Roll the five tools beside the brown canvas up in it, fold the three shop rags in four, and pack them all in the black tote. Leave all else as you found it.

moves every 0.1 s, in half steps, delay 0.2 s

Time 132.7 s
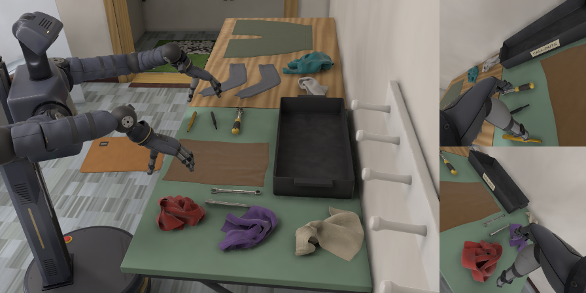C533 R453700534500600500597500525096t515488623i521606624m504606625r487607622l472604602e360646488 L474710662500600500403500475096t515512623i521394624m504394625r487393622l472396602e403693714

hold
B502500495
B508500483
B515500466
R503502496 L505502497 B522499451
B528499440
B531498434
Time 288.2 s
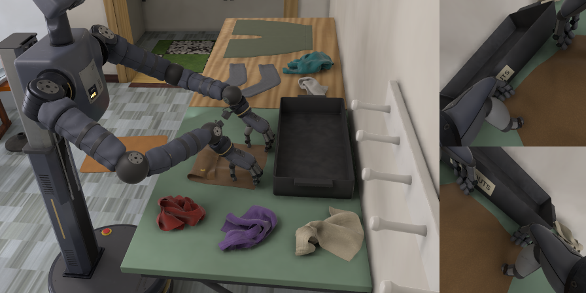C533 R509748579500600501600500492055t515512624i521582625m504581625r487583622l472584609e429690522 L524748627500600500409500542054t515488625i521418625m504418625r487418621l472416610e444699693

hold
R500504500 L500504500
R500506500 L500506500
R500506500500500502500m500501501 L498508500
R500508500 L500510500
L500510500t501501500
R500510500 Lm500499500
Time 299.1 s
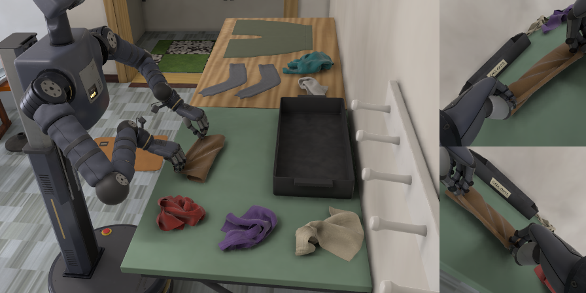C533 R450742593526597498596474493000t518554618i526562627m504555624r488552622l473554609e414702515 L467741641523597490412526541000t518448620i519437626m503447623r487447622l472445610e405697732

Rt498476506i497498498m500508501r500508500l500507500 Lt496521504i501501498m500491501r500493500l500494500
Rt498480503m500507500r500505500 Lt497517502l500495500
Rt500490500i499505499m500506500r500505500l500506500 L498498500t499509501i500494500m500494500r500494500l500494500
R500498502500500498500t500496500i500506500m500505500r500505500l500506500 L498498500498500498500t500504500i500494500m500495500r500494500l500494500
R500494502501500496500t500497500i500507501m500506501r500507500l500507500 L498494500497500495500t501505500i500492501m500493500r500492500l500492500
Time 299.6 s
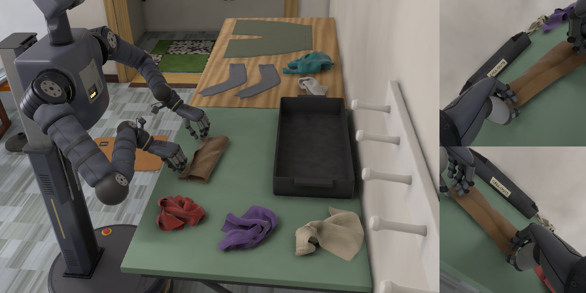C533 R450743593526597498596474492015t515531625i521560625m504561625r488562622l473563609e414703514 L467742641523597490412525540015t515469624i521440625m504438625r487439621l472438610e405698731

R498492500501500494500t500496500i500507501m500506500r500507500l500506500 L496492499497500495500t501505500m500494500r500494500l500493500
R498490500499500494500t500494500i500507500m500506500r500507500l500506500 L496490501499500496500t500506500i500494500m500494500r500494500l500494500
R498490500t500494500i500507500m500506500r500506500l500506500 L498490502499500496500t500506500i500494500m500494500r500494500l500494500
R500490500502500498500t500495500m500505500r500505500l500505500 L500490500498500500500t500506500i500494500m500495500r500495500l501495500
R502490500504502501500t500495500i500504500m500505500r500504500l500505500 L502490500499500504500t500505500m500496500r500496500l501496500
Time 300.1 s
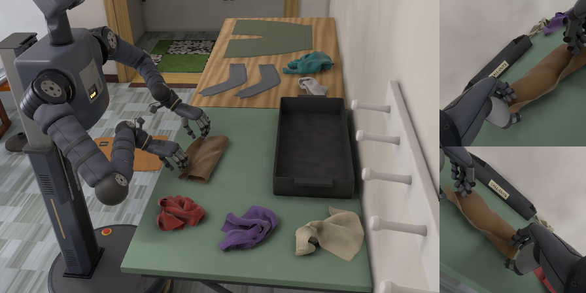C533 R450741593529596498595471492032t515523624i521570626m504570625r488571622l473573609e413703514 L467740641526596488413529539032t515477624i521430625m504429625r487429621l472427610e404698732

R504490499505504505500t500495500i500505500m500505500r500505500l500505500 L504490499501498506500t500505500i500495500m500496500r500495500l500495500
R504490499507504508500 L504490499501498506500
R507490497505502505500t500495500i500504500m500504500r500504500l500504500 L505490497499498506500t500504500i500496500m500496500r500496500l500496499
R508490500505502505500 L504490499498498508500
R508490500505504505500t500496500i500504500m500504500r500504500l500503500 L505492497500500508500t500504500i500496500m500496500r500496500l500496500
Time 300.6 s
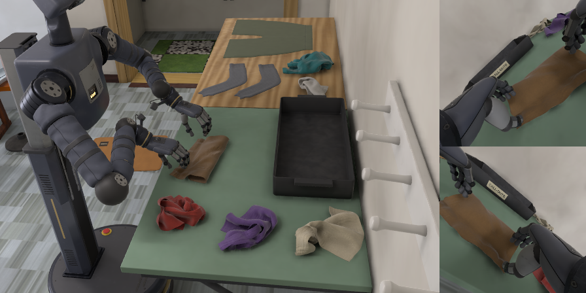C533 R450738593526596501596474489049t515515624i521579625m504579625r487579622l472581609e414702514 L467737641523596488411526538049t515485624i521421625m504422625r487421622l472418610e406697732

R511488498507504506500l500503500 L509490498501500506500
R511490498507502506500t500496500i500504500m500504500r500504500l501501500 L509492498501498506500t500504500i500496500m500496500r500496500l500496500
R513490499505502505500l501502500 L509490498498498508500
R515490497505502505500t501496500i500504500m500504500r500504500 L509490498498498508500t501504500i500496500m500496500r500496500l501499500
R515490497505504505500e508488493 L513490499501498506500e521492496
